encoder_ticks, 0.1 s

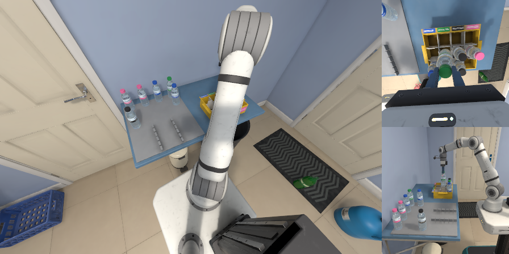R joints 45 26 83 0 71 -42, 468 -406 274, 1 0 -100, -6 -100 0, 31. Torso joints 529. Base. Camera -12 112 692, 52 -30 -80, -50 -86 0
2560,2346,2988,2051,2853,1575,31,529,0,0,2048

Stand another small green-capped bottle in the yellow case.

2561,2350,2998,2051,2839,1574,18,529,0,0,2048
